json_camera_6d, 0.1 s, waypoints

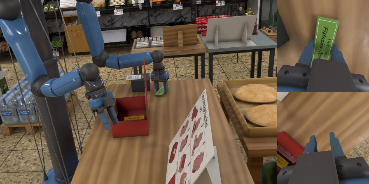R -107 128 1189, 36 91 19, -60 38 -70, 34. L 139 -11 1770, 16 83 53, 91 9 -41, 44. Base. Camera 1538, -10 -91 -41
{"right": {"position": [-0.107, 0.128, 1.189], "rotation": [0.715, -0.141, -0.684, -0.599, 0.380, -0.705], "gripper": 0.034}, "left": {"position": [0.139, -0.011, 1.770], "rotation": [0.386, -0.547, 0.743, 0.908, 0.085, -0.409], "gripper": 0.044}, "base": [0.000, 0.000, 0.000]}

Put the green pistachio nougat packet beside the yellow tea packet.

{"right": {"position": [-0.106, 0.129, 1.189], "rotation": [0.709, -0.145, -0.690, -0.606, 0.374, -0.702], "gripper": 0.034}, "left": {"position": [0.135, -0.057, 1.750], "rotation": [0.383, -0.538, 0.751, 0.909, 0.077, -0.409], "gripper": 0.042}, "base": [0.001, 0.000, -0.001]}
